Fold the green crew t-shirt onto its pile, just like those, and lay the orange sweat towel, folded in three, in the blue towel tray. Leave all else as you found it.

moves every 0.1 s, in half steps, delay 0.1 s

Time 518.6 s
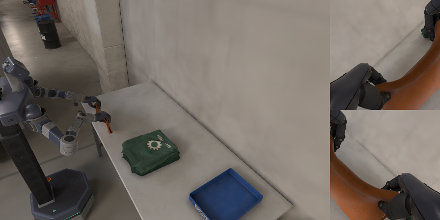C536 R389765582527592528564461567002t518540623i526556626m503557625r487551621l473552609e366717471 L362764626538592511412539474002t514462623i520444626m503446626r487452621l473451609e265755664

R518458516498500503500e513444523 L516460518499500504500
R516458515496500505500 L515458517498500506500
R513458515 L513458515
R510458516498500503500 L510458516499500504500e525466514
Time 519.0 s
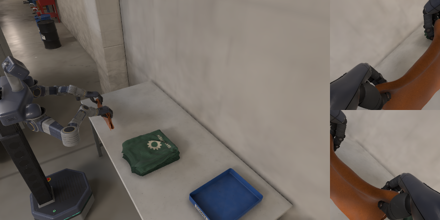C536 R393756585525593526565464567002t518540623i526556626m503557625r487551621l473552609e369706476 L366756629534594510410535474002t514462623i520444626m503446626r487452621l473451609e270747666

R510458516496500502500e505474519 L509456517e519464515
R506456518496500502500e508490519 L508456519498500503500e514466511
R504456518e508490522 L505456519
R502460517499500502500e508494519 L501460518500500503500
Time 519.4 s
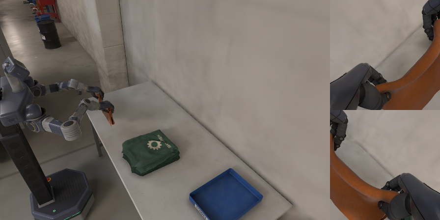C536 R395746589523595523566467568002t518540623i526556626m503557625r487551621l473552609e370701480 L368746633532594509409533474002t514462623i519444626m503446626r487452621l473451609e274740669

R500466516499500502500e510506520 L500466516500500503500
R500472513499500502500e508502519 L500472513500498503500
R501480508499500502500e505494517 L500478510
R499488504r500499500e503494510 L498488506499500502500
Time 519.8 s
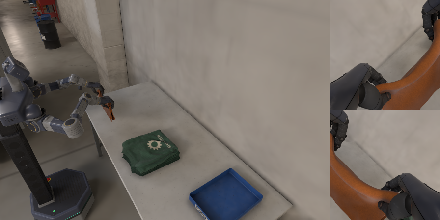C536 R395741592522595523566469568002t518540623i526556626m503557625r487551621l473552609e372701483 L368741636530595509409531473002t514462623i519444626m503446626r487452621l473451609e275735670

R497496500e502502504
hold
L498498499
hold
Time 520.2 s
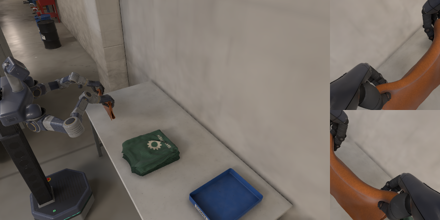C536 R395740593521595522566469568002t518540623i526556626m503557625r487550622l473552609e372701484 L368740637529595508409531473002t514462623i519444626m503446626r487452621l473451609e275735670

hold
hold
hold
hold
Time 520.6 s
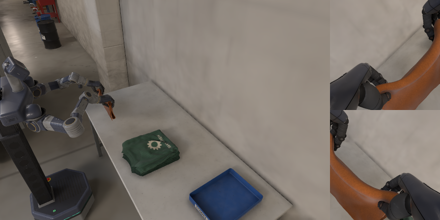C536 R395740593521595522566469568002t518540623i526556626m503557625r487550622l473552609e372701484 L369740637529595508409531473002t514462623i519444626m503446626r487452621l473451609e275735670

hold
hold
hold
hold
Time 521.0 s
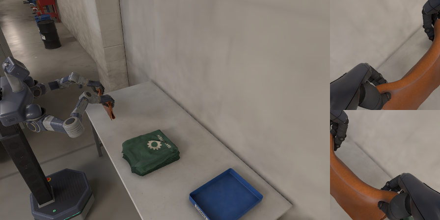C536 R395740593521595522566469568002t518540623i526556626m503557625r487550622l473552609e372701484 L369740637529595508409531473002t514462623i519444626m503446626r487452621l473451609e275735670

hold
hold
hold
hold
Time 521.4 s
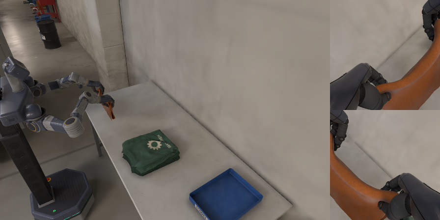C536 R395740593521595522566469568002t518540623i526556626m503557625r487550622l473552609e372701484 L369740637529595508409531473002t514462623i519444626m503446626r487452621l473451609e275735670

hold
hold
hold
hold
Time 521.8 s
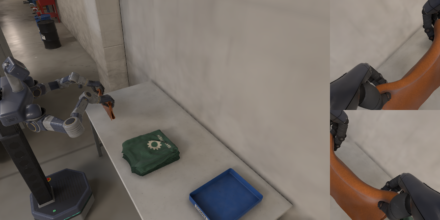C536 R395740593521595522566469568002t518540623i526556626m503557625r487550622l473552609e372701484 L369740637529595508409531473002t514462623i519444626m503446626r487452621l473451609e275735670

hold
Re506528505
Re509548507
Re508546506
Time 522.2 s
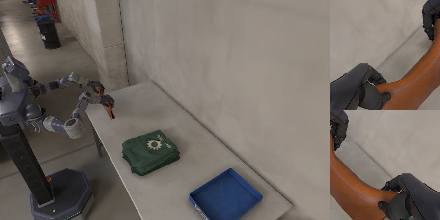C536 R395740593521595522566469568002t518540623i526556626m503557625r487550622l473552609e373706484 L369740637529595508409531473002t514462623i519444626m503446626r487452621l473451609e275735670

hold
hold
hold
hold
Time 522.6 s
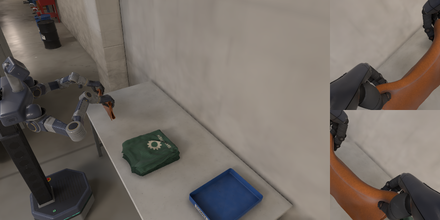C536 R395740593521595522566469568002t518540623i526556626m503557625r487550622l473552609e373709484 L369740637529595508409531473002t514462623i519444626m503446626r487452621l473451609e275735670

B503498498
B507494494
B512490490
B516487487
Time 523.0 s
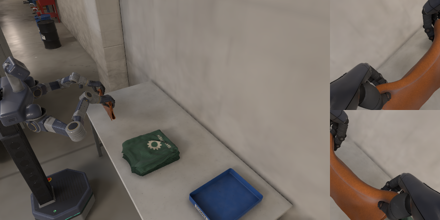C536 R400740589522595522567469567002t518540623i526556626m503557625r487550622l473552609e376709482 L375740634530595508408531475002t514462623i519444626m503446626r487452621l473451609e281735669

Rl500499500 B521484484
B525481481
B528478478
B531475475
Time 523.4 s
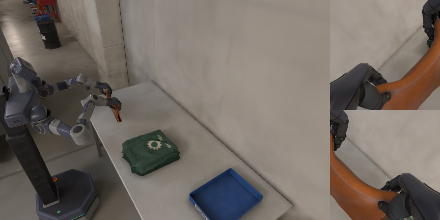C536 R415740580523595521571469563002t518540623i526556626m503557625r487550622l473552609e385709474 L391740626530595506407531480002t514462623i519444626m503446626r487452621l473451609e301735666

B535472472
B539470470
B542467467
Li500523490 B544464464
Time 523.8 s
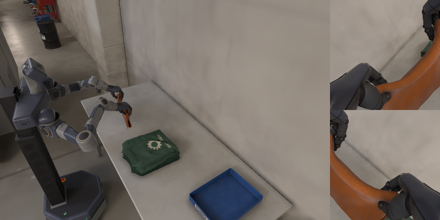C536 R438740563525595519576469557002t517540623i526556626m503557625r487550622l473551609e399709459 L419740610530595503405531489002t514462623i519444626m503446626r487452621l473451609e333735659

B547462463
B549460461
B551458459
B552457457
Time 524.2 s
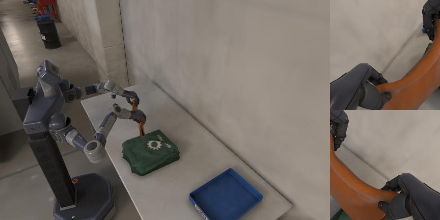C536 R469740533527595515583469546002t517540623i526556626m503557625r487550622l473551609e414709438 L457740582531595499405531502002t515462624i520444626m503446626r487452621l473451609e373735644

B554456457
Lt504466483 B555455456
B556454455
B557453454
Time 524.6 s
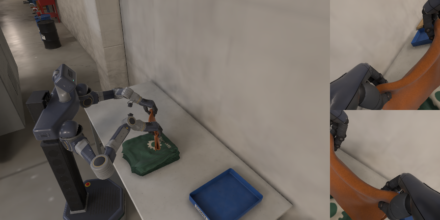C536 R497740498529595511589469534002t517540623i526556626m503557625r487550622l473551609e429709413 L491740550530595495406530515002t516462624i520444627m503446626r487452621l473451609e416735623

B557453454
B557453454
B556454455
B555455456
